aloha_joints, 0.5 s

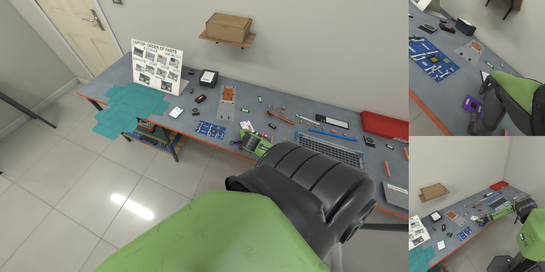R joints -30 43 111 -59 73, 326 -418 17, 2 -2 -100, 73 -69 2, 28, tips 16 17 107, 16 76 107, 6 44 75, -10 40 66. Torso joints 788. Base. Camera 107 -36 727, 44 -27 -86, -53 -85 0
[-0.526, 0.759, 1.929, -1.028, 1.277, 0.29, 0.016, 0.017, 0.107, 0.016, 0.076, 0.107, 0.006, 0.044, 0.075, -0.010, 0.040, 0.066, 0.788, 0.000, 0.000, 0.000]

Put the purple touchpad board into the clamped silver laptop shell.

[-0.528, 0.764, 1.933, -1.031, 1.282, 0.29, 0.016, 0.017, 0.107, 0.016, 0.076, 0.107, 0.006, 0.044, 0.075, -0.010, 0.040, 0.065, 0.764, 0.000, 0.000, 0.000]
